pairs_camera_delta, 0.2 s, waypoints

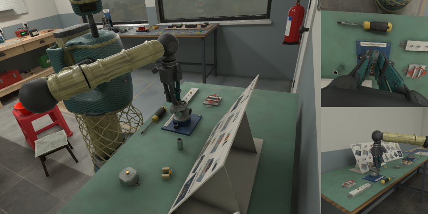R 56 -39 933, 13 85 51, 68 -45 58, 14. Camera 574, -13 -85 -51

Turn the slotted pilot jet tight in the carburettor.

position x=-4 y=+4 z=-6 rotation rx=-2.4 ry=-18.8 rz=-11.3
